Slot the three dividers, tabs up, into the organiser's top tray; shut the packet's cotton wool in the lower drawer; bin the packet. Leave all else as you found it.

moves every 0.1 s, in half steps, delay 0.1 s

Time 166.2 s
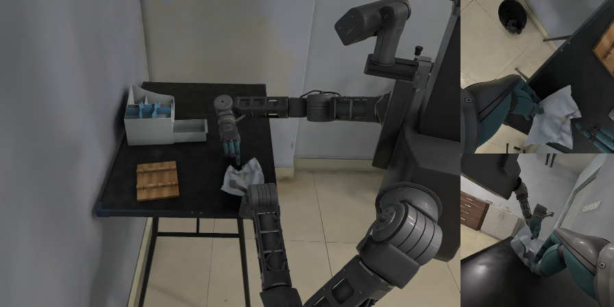C538 R508731536519580443495443418000t515539624i516555625m506543574r490540566e580691559 L516729492508525596523405523000t518454625i522442628m505462621r487453622e538720368

R500502502488498500500i500496500
R500500500t501512496i502489496m500500499r500501498
Rt503527488i505474487m500500497r500500497
Rt504533483i507469482r500500497
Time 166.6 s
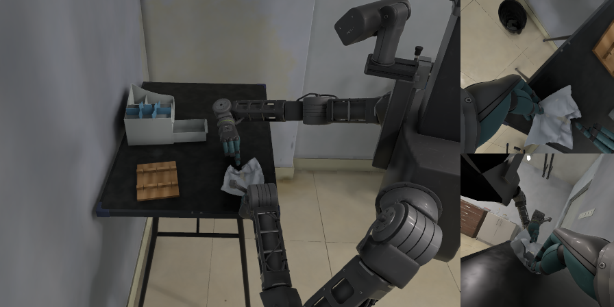C538 R508732536519575437496437423000t515542624i517552625m506543574r490540565e575691555 L516729492508525596523405523000t518454625i522442628m505462621r487453622e538720368

Rt502523489i504478489m500500497r500500497
Rt502514494i503487494m500500497r500500497
R498500500t501504498i501496499m500500497r500500497
Rt501501498i500499499m500500497r500500497
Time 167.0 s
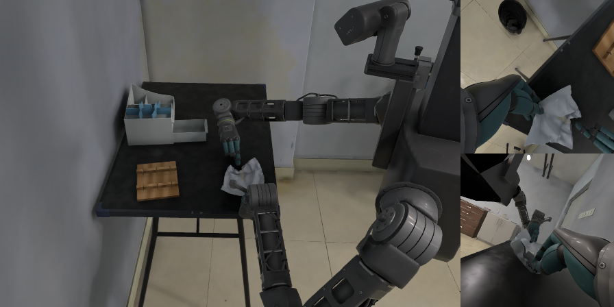C538 R508732536519576437496437423000t515544624i519552625m506544570r490540561e575691555 L516729492508525596523405523000t518454625i522442628m505462621r487453622e538720368

Rm500500497
Rt500502499i500498499m500501498r500501499
hold
Rm500500501r500501501
R499496496504500501500t500501500i500499500
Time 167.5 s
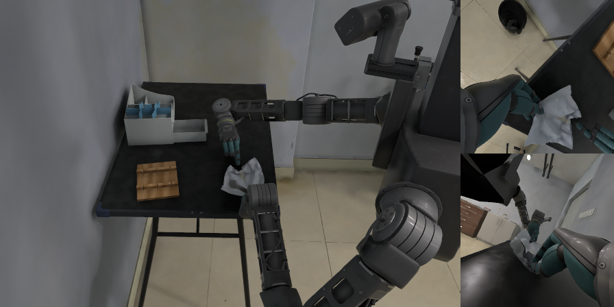C538 R508732536519576437496437423000t515542623i518553625m506544566r490541559e575691555 L517729492508525596523405523000t518454625i522442628m505462621r487453622e538720368

R501492490515502504500t500495500i499505500m500499504r500500503
R502486486525504506500t500488500i499511500m500500506r500499505e547496548
R503482481531506508500t500487500i498512500m500500506r500499505e550488551
R503478477534506509500i498508500r500499504e543484546
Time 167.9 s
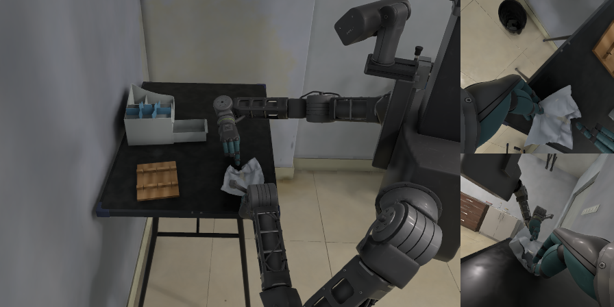C538 R508730535517582445497445417000t515537623i517558625m506543570r490541562e580691560 L516729492508525596523405523000t518454625i522442628m505462621r487453622e538720368

R503478475534504511500e538482539
R503482477534504511500
R501488478534504509500t500500501
R501494480535504505500
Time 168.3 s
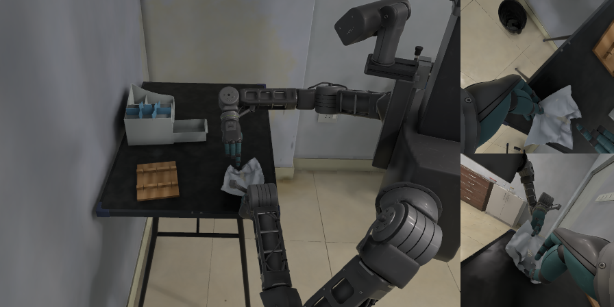C538 R508727532510593464497464407012t514528623i515565625m506544574r490540566e589687569 L516729492508525596523405523000t518454625i522442628m505462621r487453622e538720368

R501498480537504505500
R501500478537504505500t501501500
R501502478535502505500
R501502480535502505500t500501500
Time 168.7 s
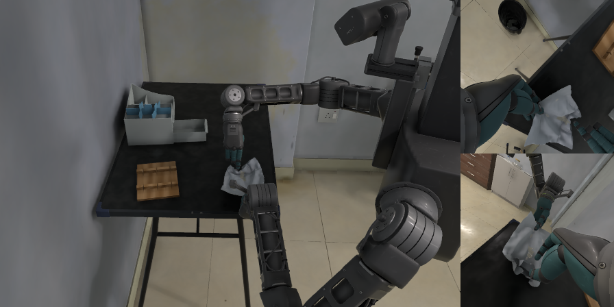C538 R508726528505600493494493400011t515528624i515566625m506544574r490540566e590683571 L516729492508525596523405523000t518454625i522442628m505462621r487453622e538720368

R501502480535502505500
R502506484529502504500e490480499
R501516492518502501500
R500524500510502501500
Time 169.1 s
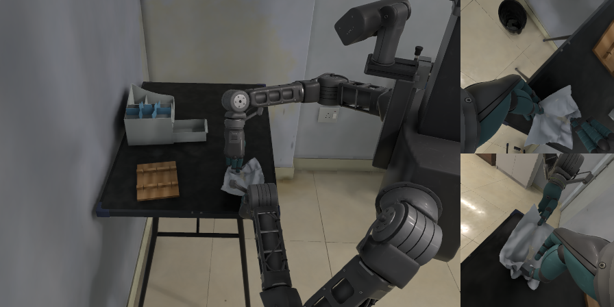C538 R508727524502599517493517402011t515529624i515566625m506544574r490540566e588679571 L516729492508525596523405523000t518454625i522442628m505462621r487453622e538720368

R501526504
R501522508
R500520514
R500514514
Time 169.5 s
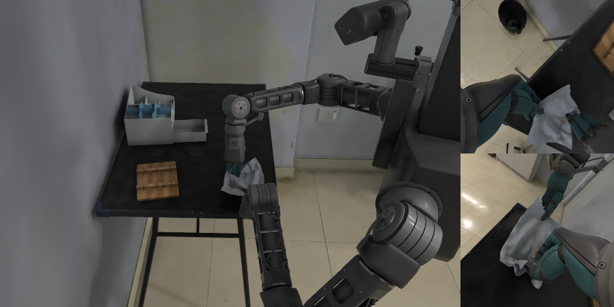C538 R508731525502598521492521403011t515529624i515565625m506544574r490540566e588680571 L517729492508525596523405523000t518454625i522442628m505462621r487453622e538720368

hold
Ri500499500
hold
hold
Rt500505500i500495500
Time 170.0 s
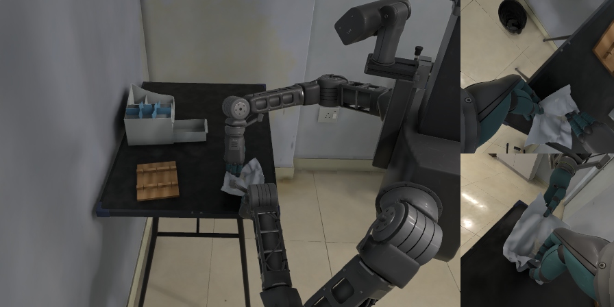C538 R508733527502598521492521403010t515529624i515565625m506544574r490540566e589680571 L517729492508525596523405523000t518454625i522442628m505462621r487453622e538720368

R500502502
R500504500t500505500i500494500
Rt500505500i501494500
R500504498t500505500i501494500
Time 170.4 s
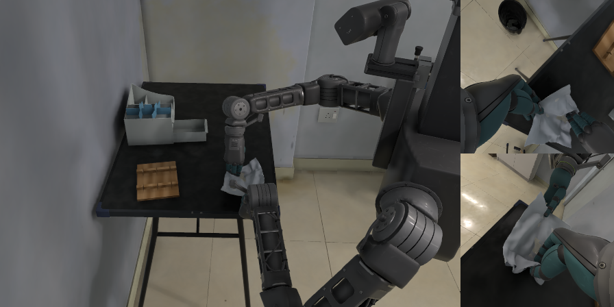C538 R508733527502598521492521403003t515534624i515560626m506544574r490540566e589681571 L517729492508525596523405523000t518454625i522442628m505462621r487453622e538720368

R499504496t500505500i501494500
R499502494t500505500i501494500
R499500494t500505500i501493499
Rt500507500i501492498
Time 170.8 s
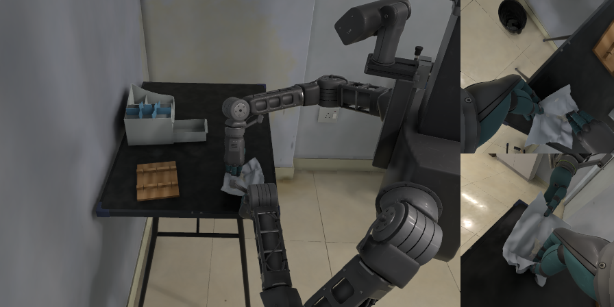C538 R508734526502598521492521403000t515538625i516555627m506544574r490540566e588681571 L517729492508525596523405523000t518454625i522442628m505462621r487453622e538720368

Rt500508499
Rt500505499i500496499
Rt501512495i502487496m500500499r500500499
Rt502520492i504479492m500500497r500500497
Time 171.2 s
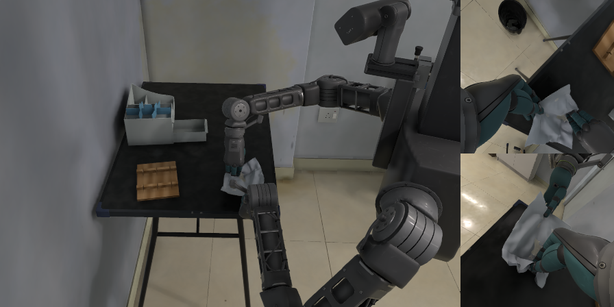C538 R508734526502598521492521403000t515540626i516554626m506544574r490540566e588681571 L517729492508525596523405523000t518454625i522442628m505462621r487453622e538720368

R500500500508500499500t503525489i505475489
R500498498518500499500m500500497r500500497
R499494496528500498500m500500497r500500497
R499492496532500497500m500500497r500500497
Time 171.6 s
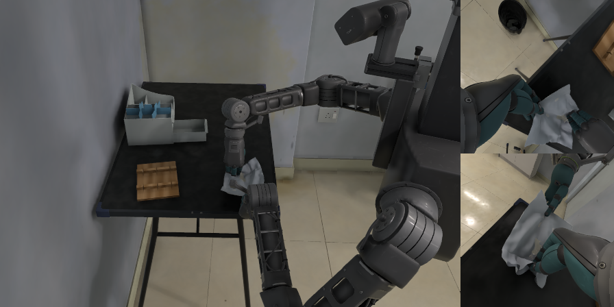C538 R508734526502596527492527404000t515539625i517551626m506544571r490540563e587680570 L517729492508525596523405523000t518454625i522442628m505462621r487453622e538720368

R500492498534500497500m500500497r500500497
R502494498534500497500m500500497r500501497
R502494498536500497500m500500497
R501494496536500499500m500500497r500501498e469476480
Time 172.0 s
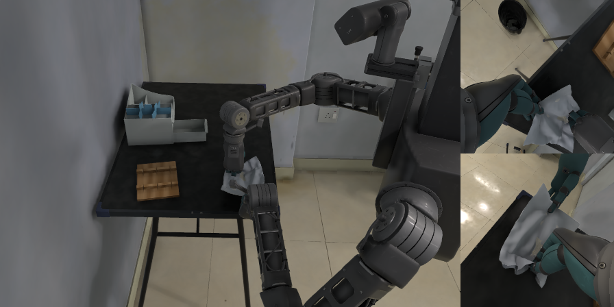C538 R508732526504587549493549413000t515540625i517551626m506544567r490540559e582676567 L517729492508525596523405523000t518454625i522442628m505462621r487453622e538720368

R499492496534500499500m500500497r500501498
R501492496534500497500m500501498
R501494496534500497500r500501499
R501494496534500497500m500501499r500501499
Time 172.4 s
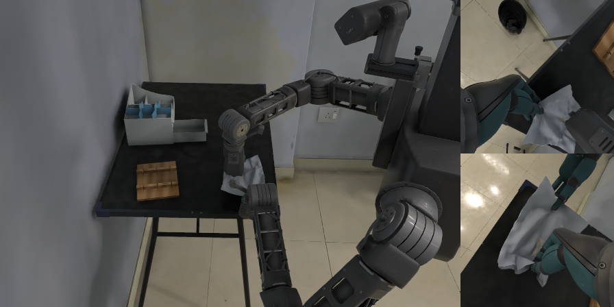C538 R509730526506572569494569428000t514540625i517551626m506544563r490542557e575672563 L516729492508525596523405523000t518454625i522442628m505462621r487453622e538720368

R501496496528500498500
R500496498520500499500
R500498500510500499500
Rt504524490
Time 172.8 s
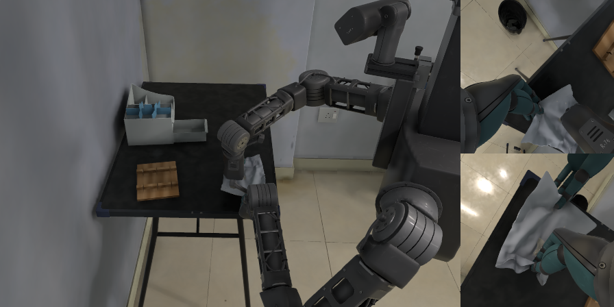C538 R509729525506557582495582443000t514541625i517551626m506545562r490543556e570671558 L516729492508525596523405523000t518454625i522442628m505462621r487453622e538720368

hold
hold
hold
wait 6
R500500498510500499500
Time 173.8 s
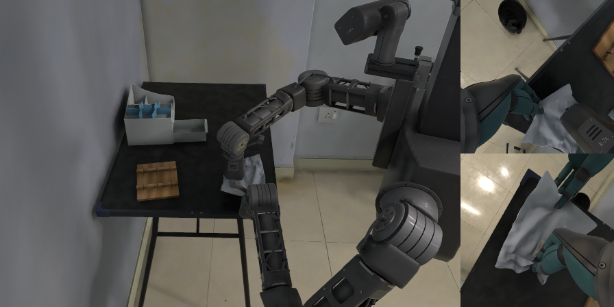C538 R509729525507556582495583444000t513541625i517551625m507545562r490543556e570670557 L517729492508525596523405523000t518454625i522442628m505462621r487453622e538720368

R499498496522500499500
R499496494530498498500
R499496492532498497500e471480464
R499498494528500498500e473474466
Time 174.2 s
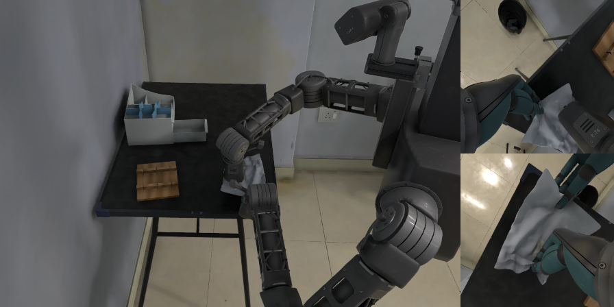C538 R509728525507545589496589455000t513541625i517551625m507545562r490543556e566670553 L516729492508525596523405523000t518454625i522442628m505462621r487453622e538720368

R500498498522500499500
hold
R500500500504500499500
Re498490498
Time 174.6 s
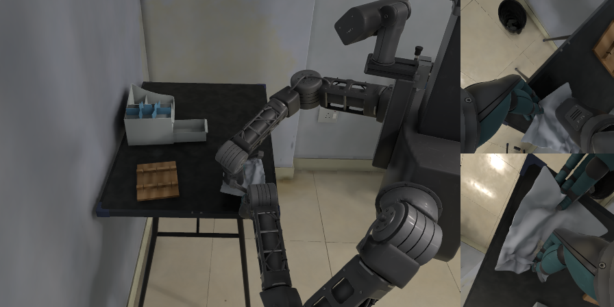C538 R509727524508531595497595469000t513541625i517551625m507545562r490543556e562667548 L516729492508525596523405523000t518454625i522442628m505462621r487453622e538720368

hold
hold
hold
R500500502490500501500
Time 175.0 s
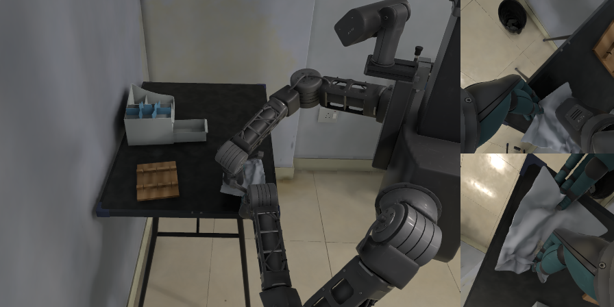C538 R509727524508531595498595469000t513541625i517551625m507545562r490543556e562665547 L516729492508525596523405523000t518454625i522442628m505462621r487453622e538721368

R500498502478500501500t504516493i503485493m500499503r500500502
R500494502468500503500t502502498i500500499m500498507r500498506
R502494502464500503500t502492500i499510500m500500508r500499507
R502494502462500501500t502490500i498512500m500501507
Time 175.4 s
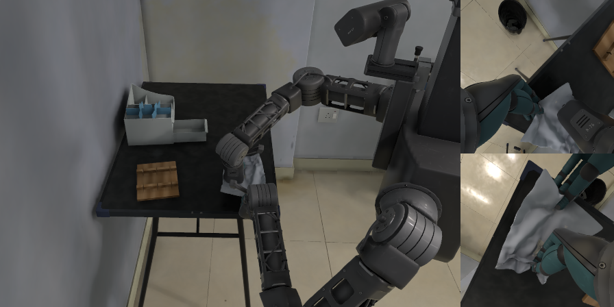C538 R509727524507543590496590457000t513540624i517551625m507544566r490542558e565666552 L516729492508525596523405523000t518454625i522442628m505462621r487453622e538721368

R500494500462500501500t502490500i498512500m500500505r500499505
R498492500460500504500t500496500i499505500m500499504
R500494500460500504500i500501500m500500501
R500494502462500501500t500501500i500499500m500500501
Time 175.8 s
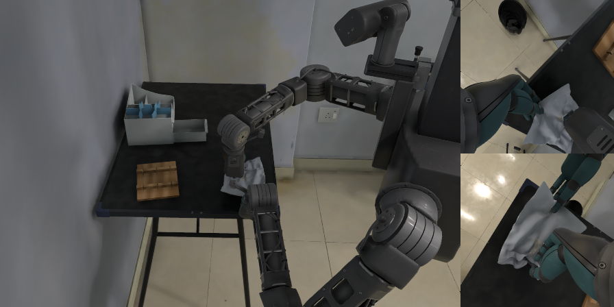C538 R509726524506567574495575434008t515530624i515564625m507544574r490540565e572667560 L516729492508525596523405523000t518454625i522442628m505462621r487453622e538721368

R500492502462500501500i500499500
R499488506462500501500
R499482510462500499500
R498476512461500498500
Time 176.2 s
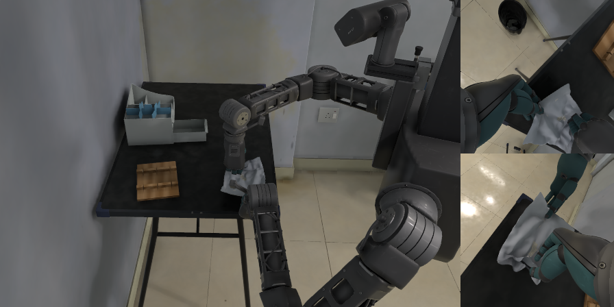C538 R509725523504585553494553416007t515531624i515563625m507544575r490540566e579670567 L516729492508525596523405523000t518454625i522442628m505462621r487453622e538721368

R498472514461498498500
R496474515461498498500e522504515
R498478516461498496500
R499488520461498496500
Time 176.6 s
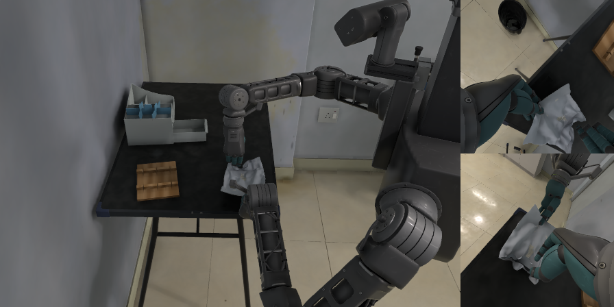C538 R508721525505595531495531405007t515531624i515563625m507544575r490540566e584672570 L516729492508525596523405523000t518454625i522442628m505462621r487453622e538720368

R499502524463496495500
R498508527463496493500
R498510529463496493500
R498512529463498493500
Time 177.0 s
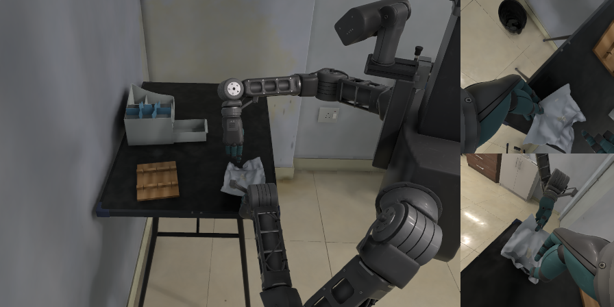C538 R508719529508600500498501400007t515531624i515563625m507544575r490540566e587676571 L517729492508525596523405523000t518454625i522442628m505462621r487453622e538720368

R498514529463498493500
R498514529463496493500
R498514527463496493500
R499522520463498493500
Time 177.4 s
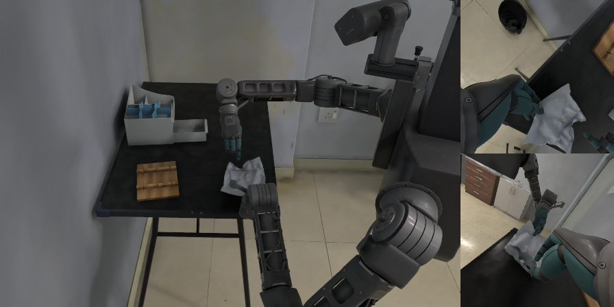C538 R508722535513596473500473404007t515531624i515563625m507544575r490540566e586681569 L517729492508525596523405523000t518454625i522442628m505462621r487453622e538720368

R498528516464500491500
R499530510471500492500
R499522506479500495500
R501514504488500498500
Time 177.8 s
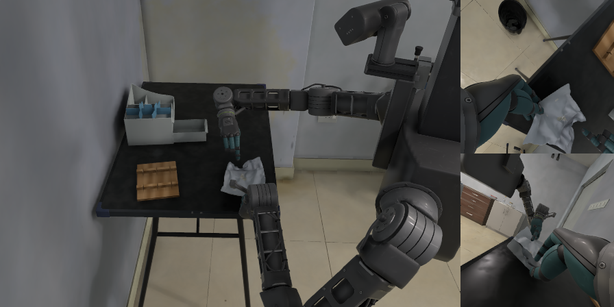C538 R508726537518585450499449414007t515531624i515563625m507544575r490540566e580687562 L517729492508525596523405523000t518454625i522442628m505462621r487453622e538720368

R500504502496500499500
hold
hold
R512488498499508504500
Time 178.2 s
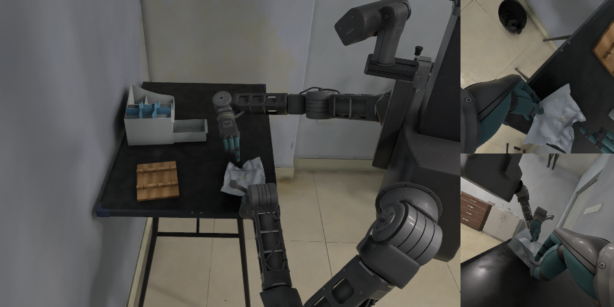C538 R508728537519581445498445417007t515531624i515563625m507544575r490540566e578688560 L517729492508525596523405523000t518454625i522442628m505462621r487453622e538720368

R525476494495516507500e577506558
R541482492495522509500e600510566
R543494490495524511500
R533508487497520508500
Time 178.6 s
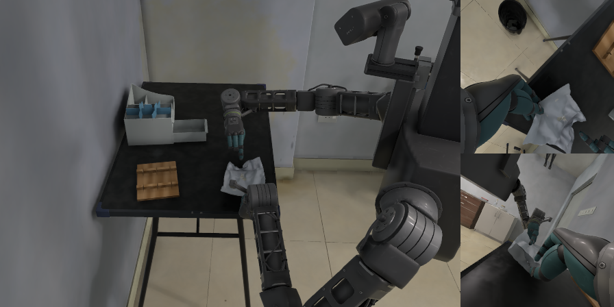C538 R512725536510581443492443418007t515531624i515563625m507544575r490540566e591689569 L517729492508525596523405523000t518454625i522442628m505462621r487453622e538720368

R518514487497512505500
R507518491
R501520494
R499522496
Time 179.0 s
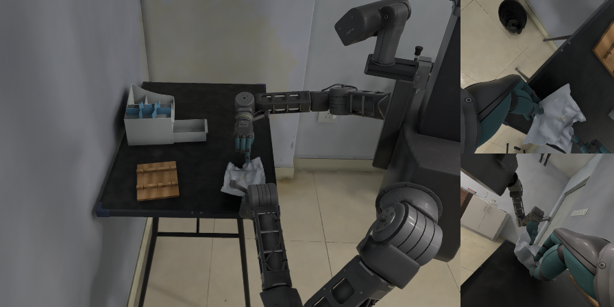C538 R516727534501581441487442420007t515531624i515563625m507544575r490540566e602692574 L517729492508525596523405523000t518454625i522442628m505462621r487453622e538720368

R499522496
R499514496
hold
hold
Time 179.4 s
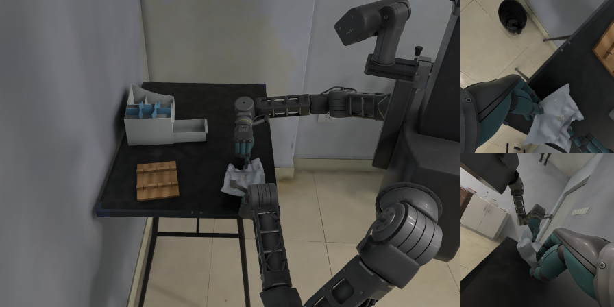C538 R516731533501581441487441420007t515531624i515563625m507544575r490540566e601694572 L517729492508525596523405523000t518454625i522442628m505462621r487453622e538720368

hold
R502504498
R501510494
R501512494
R501510494
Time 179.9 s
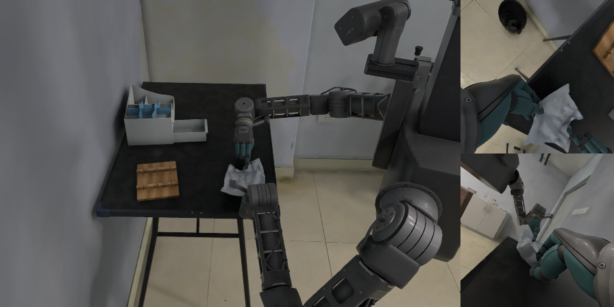C538 R516732533501581441487441420007t515531624i515563625m507544575r490540566e601694572 L517729492508525596523405523000t518454625i522442628m505462621r487453622e538720368

hold
R500502498
hold
hold
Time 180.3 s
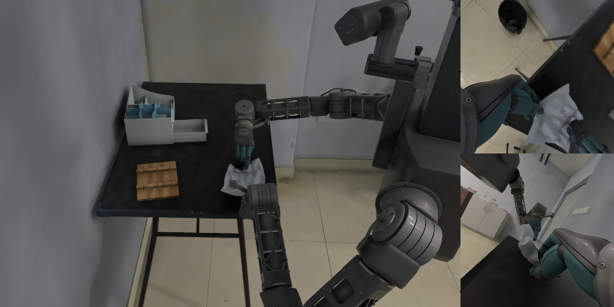C538 R516733532501581441487441420007t515531624i515563625m507544575r490540566e601695572 L517729492508525596523405523000t518454625i522442628m505462621r487453622e538720368

hold
Rt500504500i500496500
hold
R502498498t500504500i501495500
R501496496t500504500i501495500
Rt500504500i501495500
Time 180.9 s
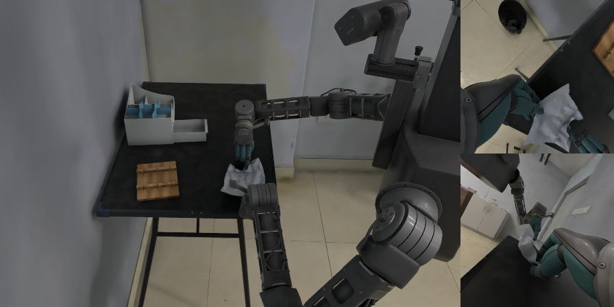C538 R516733532501581441487441420001t515535624i516559625m507544575r490540566e602695572 L516729492508525596523405523000t518454625i522442628m505462621r487453622e538720368

R499498496t500504500i500495500
R499498496t500504500i500495500
R500498498t500504500i501495499
Rt500505500i501494498
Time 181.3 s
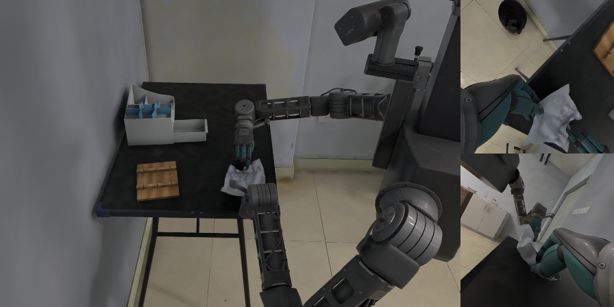C538 R517733531501581441487441420000t515539624i516554626m507544575r490540566e602695572 L517729492508525596523405523000t518454625i522442628m505462621r487453622e538720368

Rt500506500i501493498
Rt500507499i500498499
Rt501512496i502488496m500500499r500500499
Rt502523490i504477490m500500497r500500497
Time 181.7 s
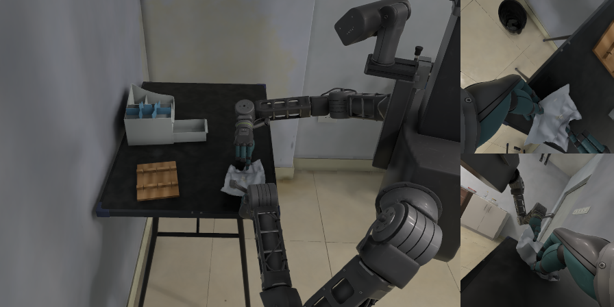C538 R517732531501581441487441420000t515540626i516554626m507544575r490540566e602695572 L517729492508525596523405523000t518454625i522442628m505462621r487453622e538720368

Rt504530485i506468484
Rm500500497r500500497
Rm500500497r500500497
R500500502494500501500m500500497
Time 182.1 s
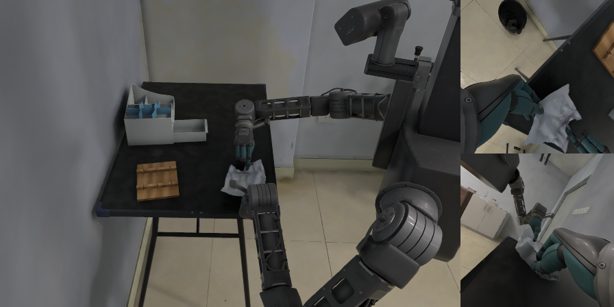C538 R517732531501581441487441420000t515541625i517553626m507544571r490540563e602695572 L517729492508525596523405523000t518454625i522442628m505462621r487453622e538720368

R501502508484502502500m500500497r500500497
R502506514474502504500m500500497
R503506518468504503500m500500497r500501497
R503506518468502503500m500500497
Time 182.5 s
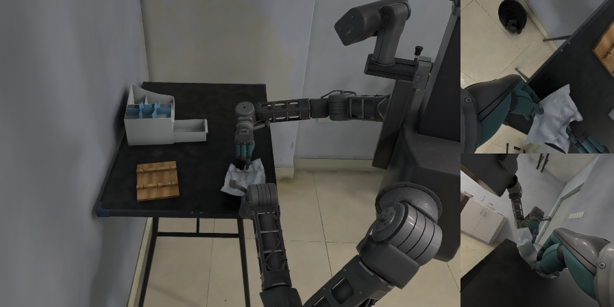C538 R517733532500574433487433426000t515541625i517552626m507544568r490540559e602697571 L517729492508525596523405523000t518454625i522442628m505462621r487453622e538720368

R502506514474502502500m500500497r500501498e491528477
R501504508484502502500r500501499
Rm500501498
Rr500501499
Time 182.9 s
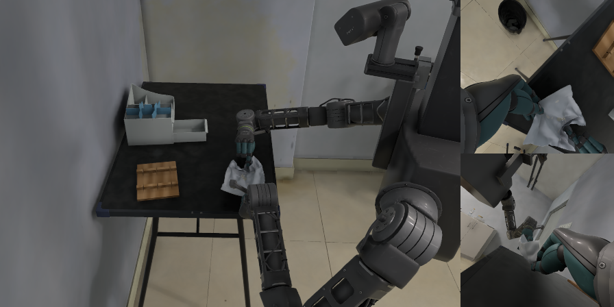C538 R517733534497561420487421440000t515541625i517552626m507544564r490542557e600702567 L517729492508525596523405523000t518454625i522442628m505462621r487453622e538720368

Rr500501499
Li495535483
R500500502 L500500500t503461477i496532485m500501499r500498500
L500500502t499483491i498516493m499489502r500491500
